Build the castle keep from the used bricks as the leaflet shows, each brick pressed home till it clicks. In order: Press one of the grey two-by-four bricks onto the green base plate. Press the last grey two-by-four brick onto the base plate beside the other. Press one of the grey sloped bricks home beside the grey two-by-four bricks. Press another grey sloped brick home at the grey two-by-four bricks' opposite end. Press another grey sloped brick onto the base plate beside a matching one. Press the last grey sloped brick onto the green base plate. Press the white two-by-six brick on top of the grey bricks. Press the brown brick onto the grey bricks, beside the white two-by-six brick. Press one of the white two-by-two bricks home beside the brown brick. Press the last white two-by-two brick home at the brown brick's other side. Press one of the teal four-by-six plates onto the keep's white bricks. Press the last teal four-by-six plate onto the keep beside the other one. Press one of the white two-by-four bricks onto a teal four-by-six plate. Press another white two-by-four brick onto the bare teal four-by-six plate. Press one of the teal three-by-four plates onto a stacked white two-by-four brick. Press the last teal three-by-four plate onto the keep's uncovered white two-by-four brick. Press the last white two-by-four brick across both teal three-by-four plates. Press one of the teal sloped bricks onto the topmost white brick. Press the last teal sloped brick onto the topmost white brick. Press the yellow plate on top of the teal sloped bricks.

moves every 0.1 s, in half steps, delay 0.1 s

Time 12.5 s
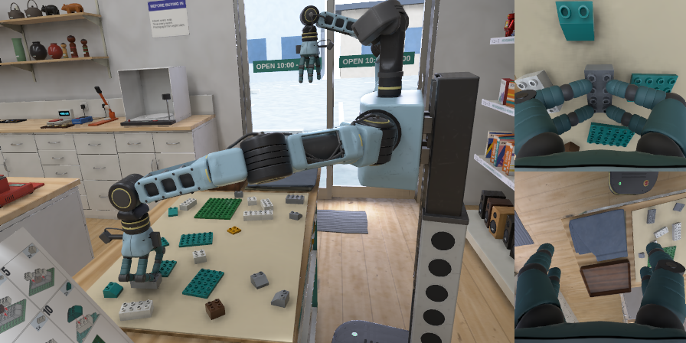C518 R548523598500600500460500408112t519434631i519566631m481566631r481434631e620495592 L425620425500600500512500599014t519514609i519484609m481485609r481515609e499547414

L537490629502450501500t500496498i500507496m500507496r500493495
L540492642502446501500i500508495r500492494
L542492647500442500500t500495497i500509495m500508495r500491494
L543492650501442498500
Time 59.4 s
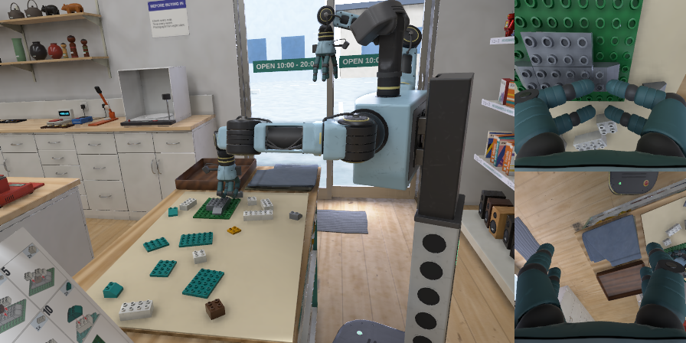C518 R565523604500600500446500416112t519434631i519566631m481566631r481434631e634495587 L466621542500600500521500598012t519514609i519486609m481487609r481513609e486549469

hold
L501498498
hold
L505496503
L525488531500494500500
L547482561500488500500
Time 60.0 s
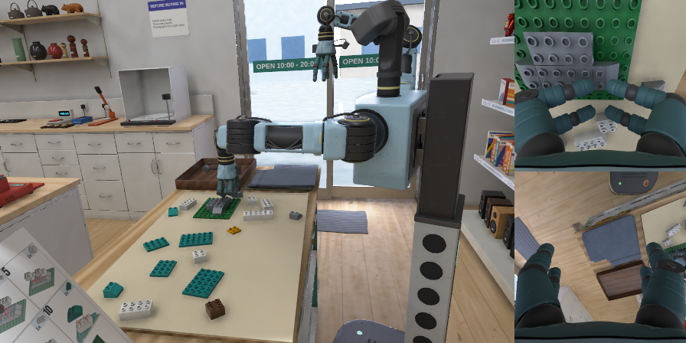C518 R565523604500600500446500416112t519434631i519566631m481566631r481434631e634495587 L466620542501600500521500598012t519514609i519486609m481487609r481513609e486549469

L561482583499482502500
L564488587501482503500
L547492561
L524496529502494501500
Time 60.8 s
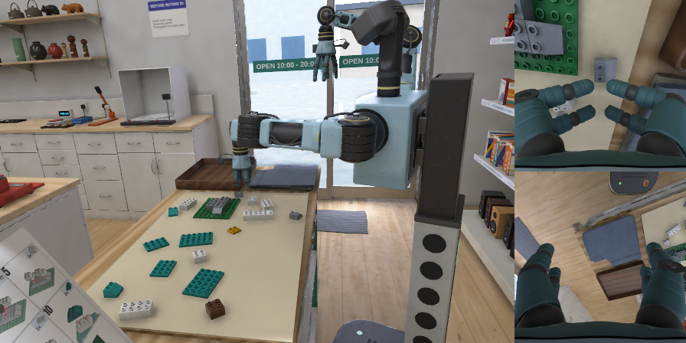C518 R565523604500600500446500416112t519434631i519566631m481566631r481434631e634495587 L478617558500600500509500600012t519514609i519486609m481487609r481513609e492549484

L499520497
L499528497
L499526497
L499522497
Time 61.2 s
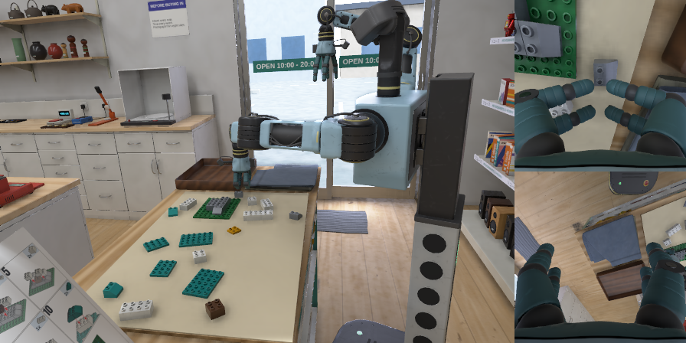C518 R565523604500600500446500416112t519434631i519566631m481566631r481434631e634495587 L478620558500600500509500600012t519514609i519486609m481487609r481513609e493550484

L501516498
L502510496
hold
hold
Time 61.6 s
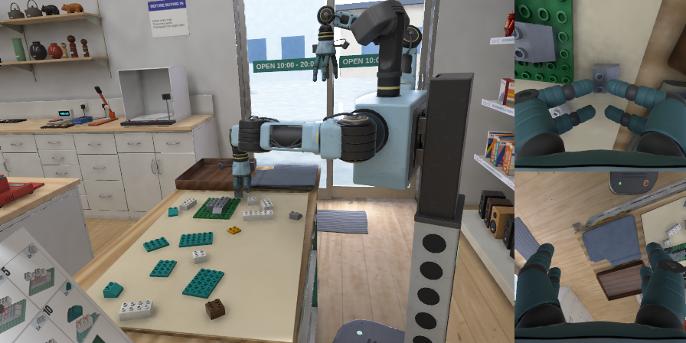C518 R565523604500600500446500416112t519434631i519566631m481566631r481434631e634495587 L478623558500600500509500600012t519514609i519486609m481487609r481513609e493552485

Lt500495500i500505500m500505500r500496500
L501498498
Lt500495500i500505500m500505500r500495500
Lt500495500i500505500m500505500r500495500
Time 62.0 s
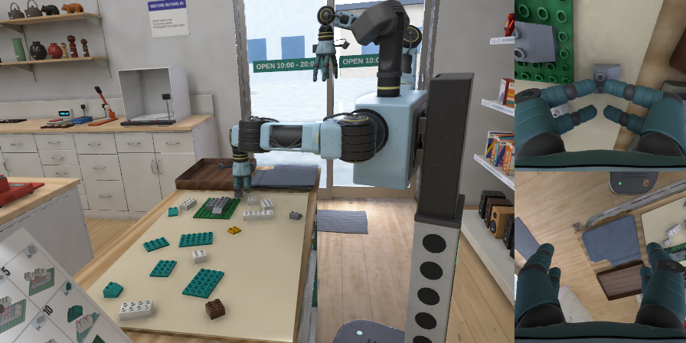C518 R565523604500600500446500416112t519434631i519566631m481566631r481434631e634495587 L477623558500600500509500600006t519510609i519489609m481490609r481511609e493552485

Lt500495500i500505500m500505500r500495500
Lt500498500i500503500m500502500r500498500
Lt500498499i500503498m500503498r500497499
Lt500497497i500506495m500505496r500495496
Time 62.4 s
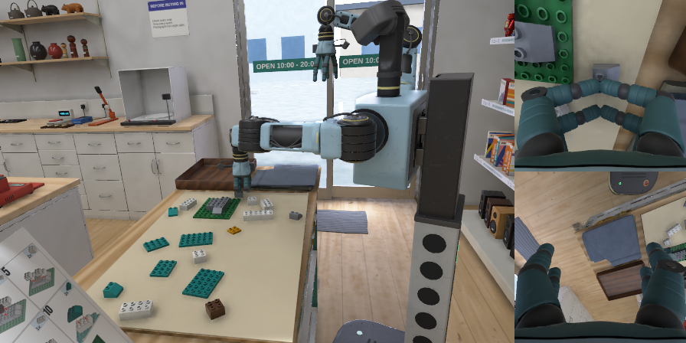C518 R565523604500600500446500416112t519434631i519566631m481566631r481434631e634495587 L478623558500600500509500600000t519506610i519493610m481494609r481507609e493552485

Lt500495495i500508493m500508493r500492494
Lm500507494
L502498496m500507495
L502490496t500495496i500508494
L500478496500498500500
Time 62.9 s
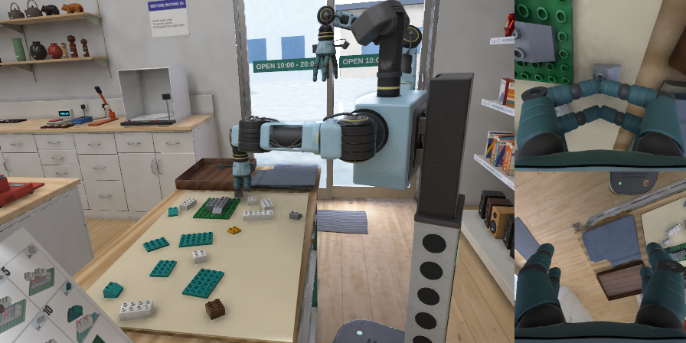C518 R565523604500600500446500416112t519434631i519566631m481566631r481434631e634495587 L478623558500600500509500600000t519506609i519493609m481495608r481506608e493552485

L496466494500488500500
L492458490500476500500
L486454483500458500500
L480454476500444500500
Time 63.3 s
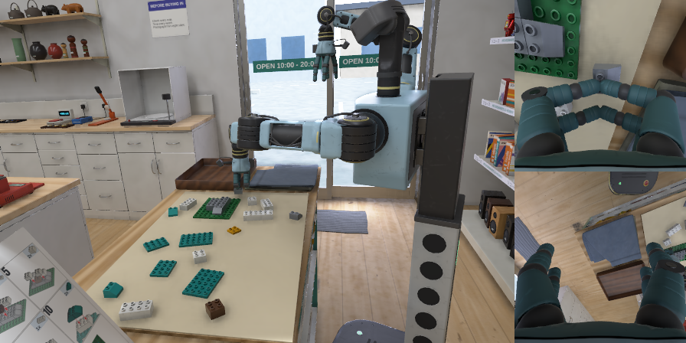C518 R565523604500600500446500416112t519434631i519566631m481566631r481434631e634495587 L477619558500600500503500600000t519506609i519493609m481495608r481506608e492549484

L476468471500432500500
L470482469500426500500
L471494467500422500500
L471498467498422499500
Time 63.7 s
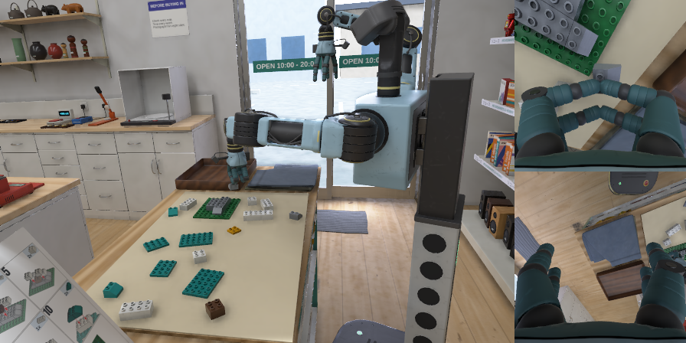C518 R565523604500600500446500416112t519434631i519566631m481566631r481434631e634495587 L472613553500600500460500592000t519506609i519493609m481495608r481506608e490546478

L471498467498422499500
L470498469500422500500
L471498467500422500500e493490481
L471500467500422500500
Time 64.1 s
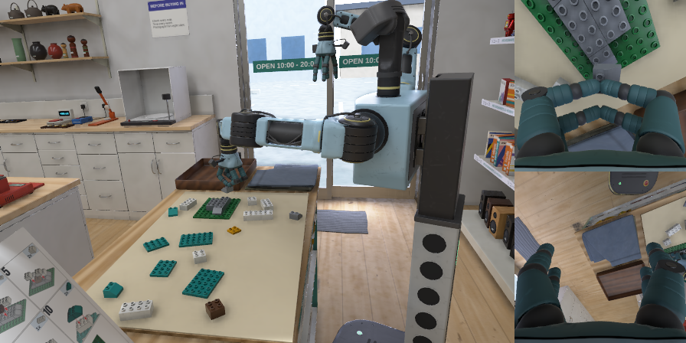C518 R565523604500600500446500416112t519434631i519566631m481566631r481434631e634495587 L467612548500600500426500567000t519506609i519493609m481495608r481506608e488545475

L471500467500420500500
L471498467500420500500
L470498469498420499500
L470498469498422499500
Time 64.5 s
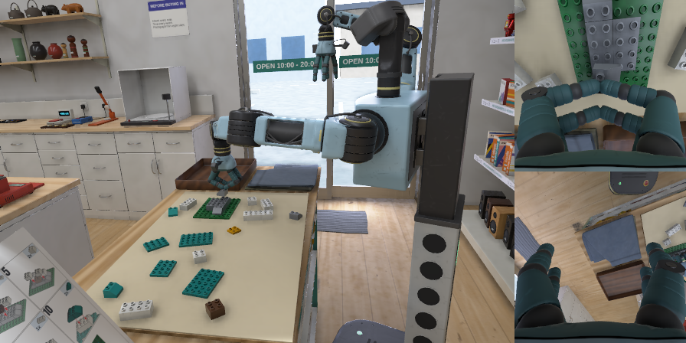C518 R565523604500600500446500416112t519434631i519566631m481566631r481434631e634496587 L462612543500600500403500525000t519506609i519493609m481495608r481506608e487544471

L471500467500422500500
L471500467499422502500
L473500468500420500500
L473498468500420500500
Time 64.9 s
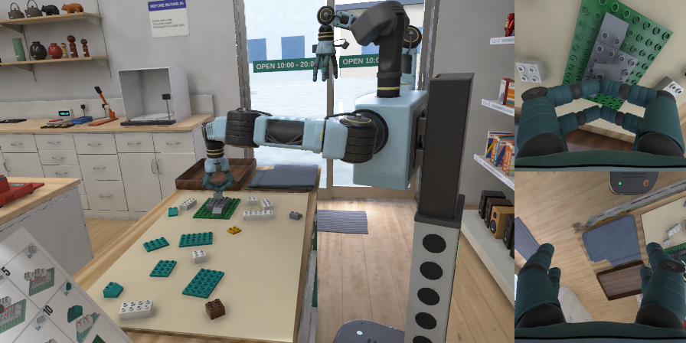C518 R565523604500600500446500416112t519434631i519566631m481566631r481434631e634496587 L457612538500600500403500477000t519506609i519493609m481495608r481506608e486544468

L470498469500420500500
L470498469500422500500
L470498469500422500500
L473498468500422500500
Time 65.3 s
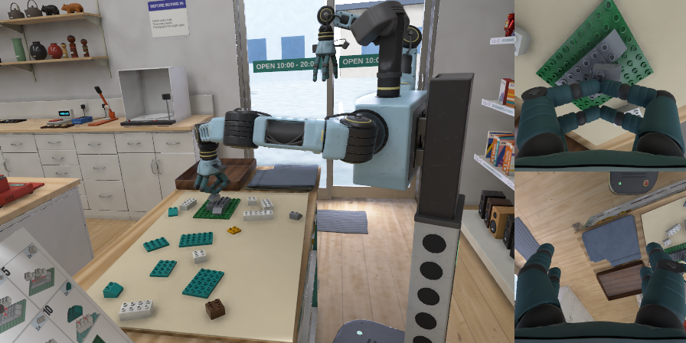C518 R565523604500600500446500416112t519434631i519566631m481566631r481434631e634496587 L452612532501600500425500434000t519506609i519493609m481495608r481506608e485543465

L474498470500426500500
L478500472500434500500
L481502478500448500500
L486506483500462500500
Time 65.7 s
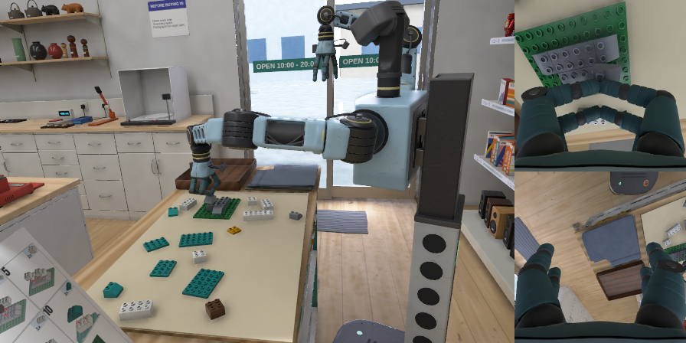C518 R565523604500600500446500416112t519434631i519566631m481566631r481434631e634496587 L447612527501600500462501408000t519506609i519493609m481495608r481506608e485543462

L492508490500478500500
L498510495
hold
L503504499t500495497i500509493
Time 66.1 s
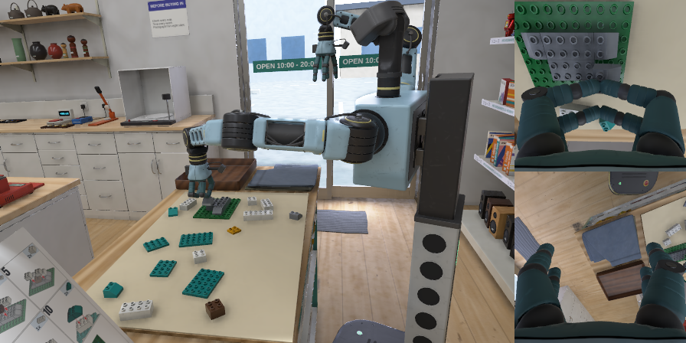C518 R565523604500600500446500416112t519434631i519566631m481566631r481434631e634496587 L445614525501600500479501402000t519506609i519493609m481495608r481506608e484544461

hold
hold
hold
L500504496504498502500
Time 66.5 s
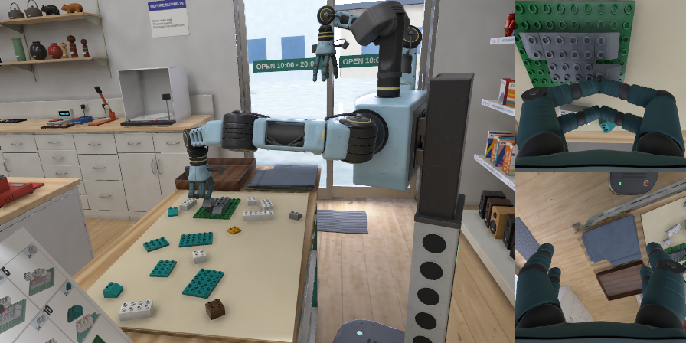C518 R565523604500600500446500416112t519434631i519566631m481566631r481434631e634496587 L445614526501600500479500402000t519506609i519493609m481495608r481506608e484544462

L501508494506498501500
L501514494
L502516496
L503518499
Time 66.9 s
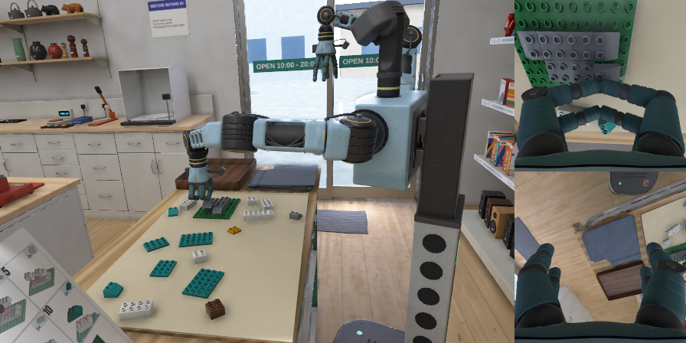C518 R565523604500600500446500416112t519434631i519566631m481566631r481434631e634496587 L445616525500600503479503402000t519506609i519493609m481495608r481506608e484545460

L502518501
L502516501
L503514499
L503510497
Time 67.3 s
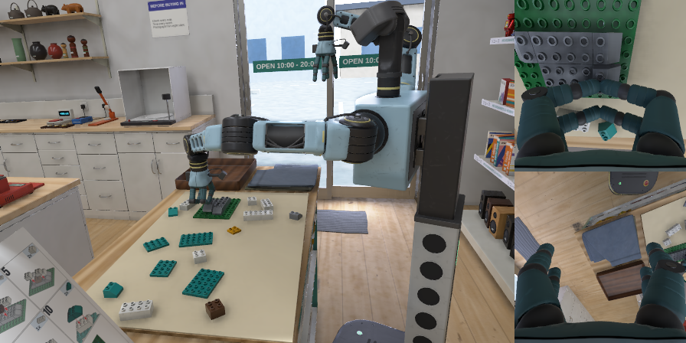C518 R565523604500600500446500416112t519434631i519566631m481566631r481434631e634496587 L445619525501600503479503402000t519506609i519493609m481495608r481506608e484546460

L503506497497500501500
L503506499
L501506498495500502500
L501510498
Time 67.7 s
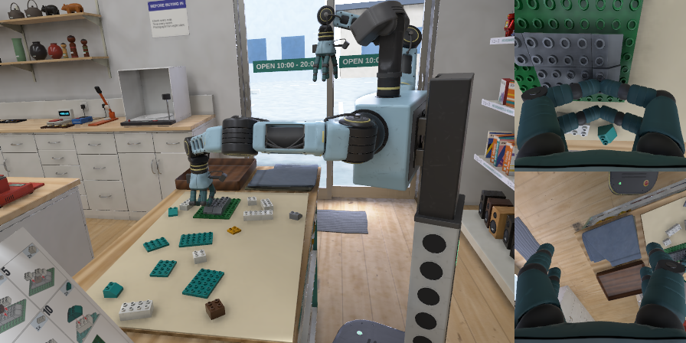C518 R565523604500600500446500416112t519434631i519566631m481566631r481434631e634496587 L445621525500600502479502402000t519506609i519493609m481495608r481506608e484547461

L500514496
L501518494
L500524491
L500524491
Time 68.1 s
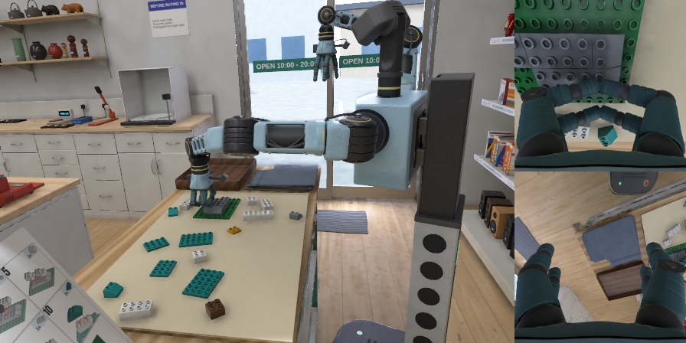C518 R565523604500600500446500416112t519434631i519566631m481566631r481434631e634496587 L445622525500600500479500402000t519506608i519493609m481495608r481506608e484548462

L502526492
Li500509496
hold
hold
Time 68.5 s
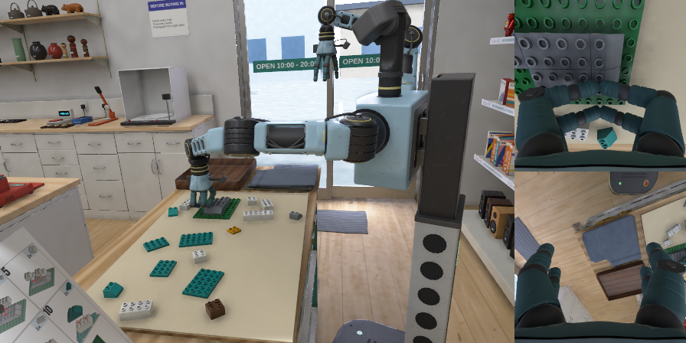C518 R565523604500600500446500416112t519434631i519566631m481566631r481434631e634495587 L445623525500600501480501402000t519506607i519492607m481495608r481506608e484548462

L502508496
L503496499t500497499i500507498m500505497r500495497
L502494501499500502500t500499499i500502499m500502499r500498499
Lt500501499i500498499m500499500r500501500
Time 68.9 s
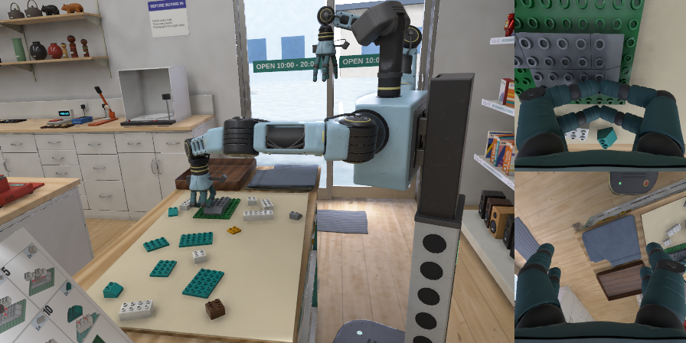C518 R565523604500600500446500416112t519434631i519566631m481566631r481434631e634496587 L445622525501600500480500402000t519506608i519492608m481494608r481506608e484548462

Lt500502499i500497499m500498500r500503500
Lm500498499
Lt500503501i500500501m500497500r500503500
Lt500505501i500497501m500494500r500505500
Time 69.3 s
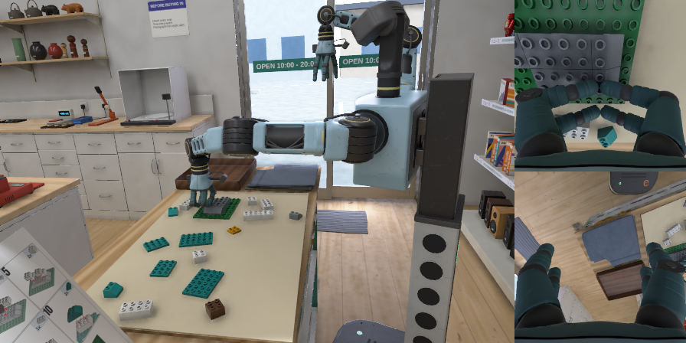C518 R565523604500600500446500416112t519434631i519566631m481566631r481434631e634496587 L445622525500600500480500402002t519508607i519490607m481492609r481508609e484548462

L501496498t500505501r500505500
L501494498t500504501i500495502m500496500
L501490498
L501488498t500501501i500498501
